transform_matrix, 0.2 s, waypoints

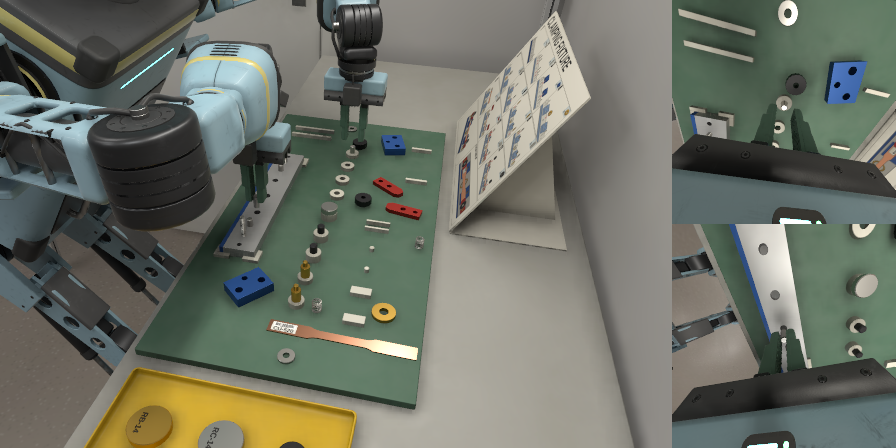R 364 -62 886, 1 -1 -100, 100 1 1, 9. L 478 190 882, 0 -1 -100, 100 1 0, 21. Base. Camera 633 -755 1385, -15 78 -61, 98 21 3
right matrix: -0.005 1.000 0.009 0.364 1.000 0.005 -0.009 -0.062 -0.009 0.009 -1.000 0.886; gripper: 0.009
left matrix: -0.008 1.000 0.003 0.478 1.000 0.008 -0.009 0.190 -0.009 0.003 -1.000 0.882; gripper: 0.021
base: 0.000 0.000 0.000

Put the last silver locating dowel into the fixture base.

right matrix: -0.001 1.000 0.006 0.364 1.000 0.001 -0.007 -0.062 -0.007 0.006 -1.000 0.886; gripper: 0.000
left matrix: -0.011 1.000 0.003 0.478 1.000 0.011 -0.008 0.191 -0.008 0.003 -1.000 0.882
base: 0.000 -0.001 0.000
